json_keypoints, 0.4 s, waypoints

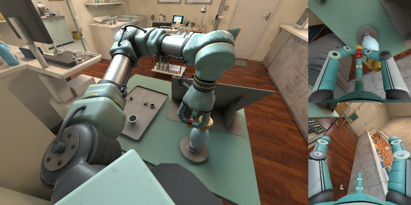R 294 -501 234, 90 43 -7, 42 -83 37, 142, tips 0 -82 147, 71 41 147, -71 41 147. L 353 183 213, 0 0 -100, 95 31 0, 14, tips 0 13 145, 14 -9 145, -12 -9 145. Base. Head 50 42. Camera 74 62 547, 48 57 -67, 77 -64 0
{"right": {"points": [186.2, -552.5, 242.5, 260.1, -434.0, 204.1, 328.5, -568.2, 264.0], "thumb": [0.0, -81.8, 146.7], "index": [70.7, 40.8, 146.7], "middle": [-70.7, 40.8, 146.7]}, "left": {"points": [353.5, 183.0, 333.1, 369.1, 188.2, 213.0, 337.2, 177.7, 213.1], "thumb": [0.0, 13.1, 144.6], "index": [14.0, -8.8, 144.9], "middle": [-11.8, -8.8, 144.6]}, "base": [0.0, 0.0, 0.000], "head": [0.872, 0.734]}

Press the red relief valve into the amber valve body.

{"right": {"points": [187.2, -552.3, 242.7, 261.1, -433.8, 204.3, 329.5, -568.0, 264.2]}, "left": {"points": [355.4, 182.6, 338.2, 375.3, 189.3, 218.1, 334.1, 175.8, 218.3], "thumb": [0.0, -13.5, 126.9], "index": [-19.4, 11.9, 117.5], "middle": [19.8, 11.9, 117.3]}, "base": [0.0, -0.1, 0.000], "head": [0.870, 0.734]}
